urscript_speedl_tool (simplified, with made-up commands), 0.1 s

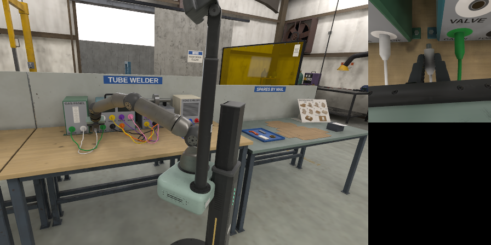R -612 482 1349, -27 82 51, 89 1 46, 16. Base. Camera 530, 1 28 96, 100 -5 0

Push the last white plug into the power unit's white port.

speedl(in_tool([0.046, 0.045, -0.179, 0.07, 0.03, 0.15]), a=5)
rq_move(255)
set_base([0.000, 0.000, 0.00])
